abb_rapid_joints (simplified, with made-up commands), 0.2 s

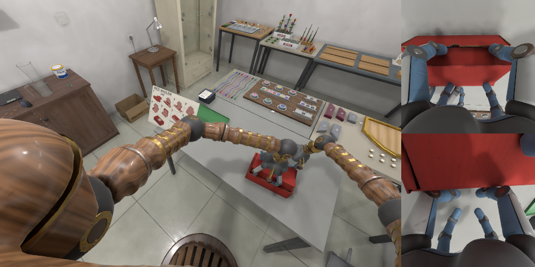R joints 42 61 -95 55 93 -62 -35, 793 -280 35, 5 40 -91, 73 61 31, 55, tips 0 -38 179, 39 -1 179, 0 37 178, -38 0 179. L joints 3 63 -94 80 56 -79 27, 634 -185 107, 15 -2 -99, -57 82 -11, 133, tips 0 75 179, 74 -2 179, -3 -78 179, -77 -2 179. Torso joints 512. Base. Camera 111 25 932, 60 23 -77, 36 -93 0
T_ROB_R: MoveAbsJ [42.2,61.2,-94.7,54.9,92.6,-62.0,-34.9], v10, fine, tool0;
T_ROB_R: g_MoveTo 55.2;
T_ROB_R: Set_thumb [0.0,-37.8,178.9];
T_ROB_R: Set_index [38.6,-0.8,178.9];
T_ROB_R: Set_middle [0.2,37.0,178.4];
T_ROB_R: Set_ring [-37.7,0.0,179.0];
T_ROB_L: MoveAbsJ [2.6,63.4,-94.2,79.9,55.6,-78.9,26.9], v10, fine, tool0;
T_ROB_L: g_MoveTo 133.2;
T_ROB_L: Set_thumb [0.0,75.1,179.0];
T_ROB_L: Set_index [74.2,-1.7,179.2];
T_ROB_L: Set_middle [-2.6,-77.6,178.7];
T_ROB_L: Set_ring [-77.2,-2.4,179.0];
Set_torso [511.7];
Set_base [0.0,0.0,0.0];

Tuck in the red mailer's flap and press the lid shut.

T_ROB_R: MoveAbsJ [42.3,61.2,-94.8,55.0,92.5,-61.9,-35.0], v10, fine, tool0;
T_ROB_R: g_MoveTo 55.5;
T_ROB_R: Set_thumb [0.0,-37.5,178.4];
T_ROB_R: Set_index [39.9,-2.0,179.3];
T_ROB_R: Set_middle [0.1,37.3,178.5];
T_ROB_R: Set_ring [-37.7,0.0,178.3];
T_ROB_L: MoveAbsJ [1.2,63.0,-92.0,76.0,61.1,-80.8,23.3], v80, fine, tool0;
T_ROB_L: g_MoveTo 119.1;
T_ROB_L: Set_thumb [0.0,74.7,179.0];
T_ROB_L: Set_index [68.0,-1.7,178.1];
T_ROB_L: Set_middle [1.4,-73.6,178.7];
T_ROB_L: Set_ring [-72.5,1.4,179.0];
Set_base [-0.1,0.1,0.0];
